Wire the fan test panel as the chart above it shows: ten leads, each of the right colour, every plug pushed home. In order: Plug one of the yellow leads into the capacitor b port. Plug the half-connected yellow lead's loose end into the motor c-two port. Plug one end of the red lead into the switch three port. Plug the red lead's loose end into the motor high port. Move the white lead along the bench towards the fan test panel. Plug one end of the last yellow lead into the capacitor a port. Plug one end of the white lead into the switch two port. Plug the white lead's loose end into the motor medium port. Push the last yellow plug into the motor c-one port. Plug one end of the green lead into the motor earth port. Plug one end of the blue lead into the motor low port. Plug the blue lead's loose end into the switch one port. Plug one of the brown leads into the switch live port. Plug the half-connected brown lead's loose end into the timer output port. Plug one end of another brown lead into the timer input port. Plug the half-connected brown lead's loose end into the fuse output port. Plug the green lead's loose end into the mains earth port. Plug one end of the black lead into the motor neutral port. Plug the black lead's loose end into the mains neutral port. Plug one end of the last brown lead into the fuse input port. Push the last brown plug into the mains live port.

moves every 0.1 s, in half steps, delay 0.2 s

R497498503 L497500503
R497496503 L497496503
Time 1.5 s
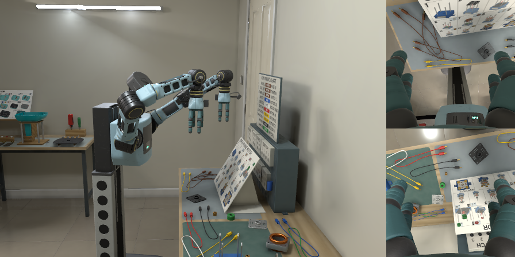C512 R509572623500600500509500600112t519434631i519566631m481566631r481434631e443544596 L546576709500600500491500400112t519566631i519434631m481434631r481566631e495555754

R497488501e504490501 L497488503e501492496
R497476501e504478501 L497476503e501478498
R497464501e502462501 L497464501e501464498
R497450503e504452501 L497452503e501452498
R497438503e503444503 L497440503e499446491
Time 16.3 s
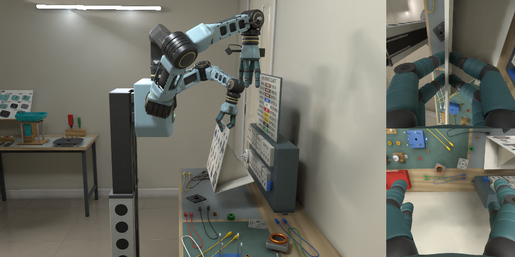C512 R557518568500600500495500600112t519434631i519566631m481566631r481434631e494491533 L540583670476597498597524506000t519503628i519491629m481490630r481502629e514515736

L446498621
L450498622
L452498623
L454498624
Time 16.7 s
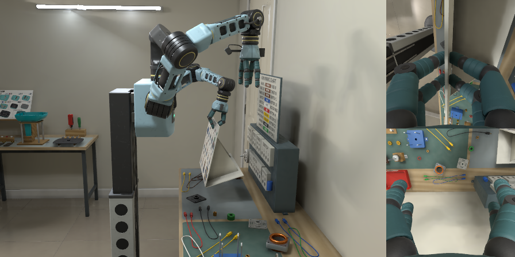C512 R557518569500600500495500600112t519434631i519566631m481566631r481434631e495491533 L532583689476597497597524506000t519503628i519491629m481490630r481502629e499521751

L456498624504502501500
L458498625
L458498625
L460498626
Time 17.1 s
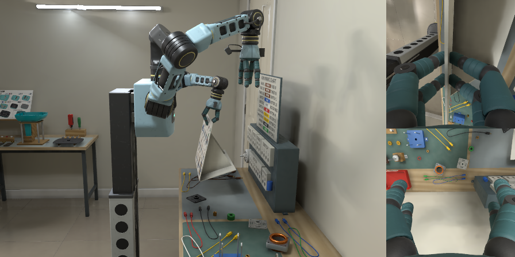C512 R557518569500600500495500600112t519434631i519566631m481566631r481434631e495491533 L525583709476597497597524506000t519503628i519491629m481490630r481502629e480532760

L460498626504502501500
L460498626
L458498625e419530493
L458498625t500481488i500534475m500537472e424506491
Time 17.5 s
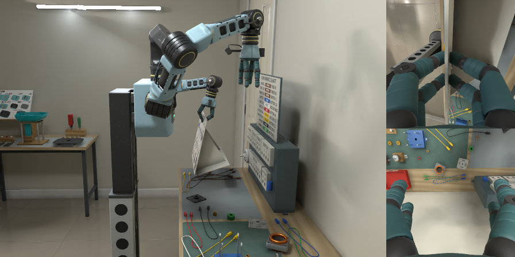C512 R557518569500600500495500600112t519434631i519566631m481566631r481434631e495491533 L519583729476597497597524505000t519503628i519491629m481490630r481502629e464544762

L459498621e433488490
L462496614e446484491
L466496603e459488491
L471496589e464484493
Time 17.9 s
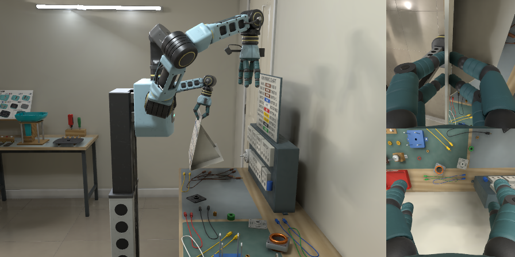C512 R557518569500600500495500600112t519434631i519566631m481566631r481434631e495490533 L513583748476597497597524505000t519503628i519491629m481490630r481502629e452545760

L474496576e472484494
L479496563502502501500e484482496
L483496547e488482498
L487496536e492482499
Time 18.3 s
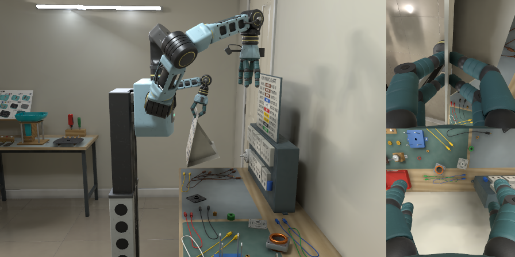C512 R557518569500600500495500600112t519434631i519566631m481566631r481434631e495490533 L509583761475597498597525505000t519503628i519491629m481490630r481502629e447543759

hold
hold
hold
L498496499502500501500
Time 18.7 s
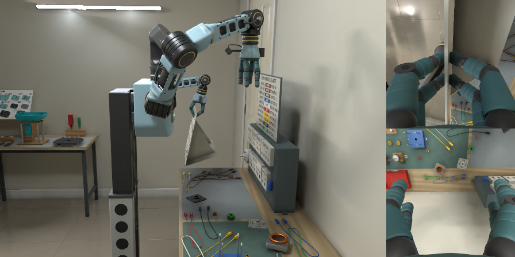C512 R557518569500600500495500600112t519434631i519566631m481566631r481434631e495490533 L508583766475597498597525504000t519503628i519491629m481490630r481502629e446541759

hold
hold
hold
Li500534474m500537471r500466472
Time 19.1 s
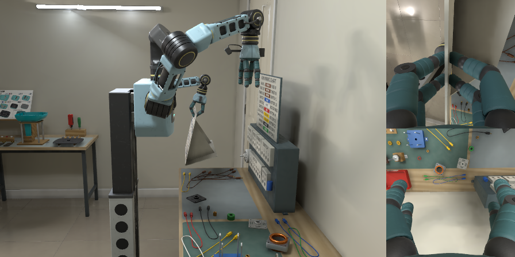C512 R557518569500600500495500600112t519434631i519566631m481566631r481434631e495490533 L508583766475597498597525504000t519503628i519491629m481490630r481502629e446541759

hold
hold
hold
hold
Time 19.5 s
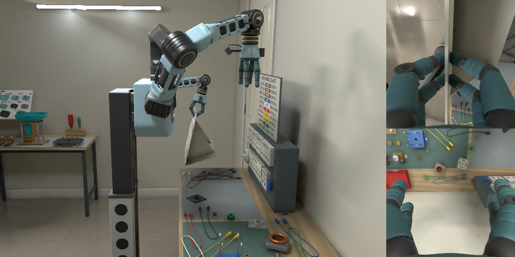C512 R557518569500600500495500600112t519434631i519566631m481566631r481434631e495490533 L508583766475597498597525504000t519503628i519491629m481490630r481502629e446541759

hold
hold
hold
Lt500482489 B500502502
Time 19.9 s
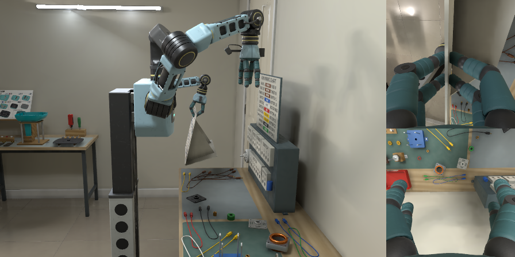C512 R557518569500600500495500600112t519434631i519566631m481566631r481434631e495490533 L508583766475597498597525504000t519503628i519491629m481490630r481502629e446541759

B499509509
L496498499 B497518519
B494527530
B492536540
